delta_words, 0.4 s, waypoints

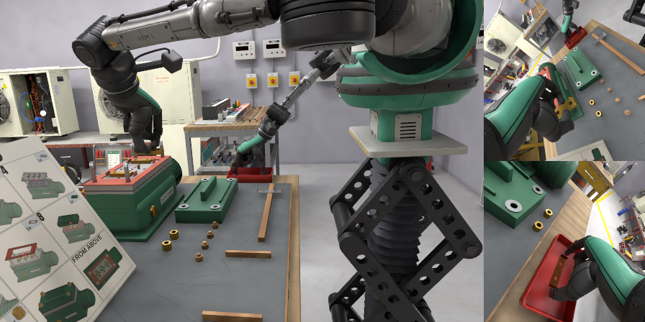R 5 351 1102, 1 100 1, -99 1 14, 51, tips 16 2 125, 15 92 125, 6 45 63, -10 42 56, -22 42 51. L -186 150 631, -6 100 1, -15 0 -99, 6, tips 19 -32 107, 18 -60 109, 7 -45 62, -10 -43 56, -22 -42 51. Base. Camera 374, -2 27 96, 100 6 0

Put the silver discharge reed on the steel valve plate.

R up 7 open 1t499499500i500500500m500499511r500498506l501496506 L right 0 close 6t500491495i502511494m500500500r500500500l500500500 B500500500
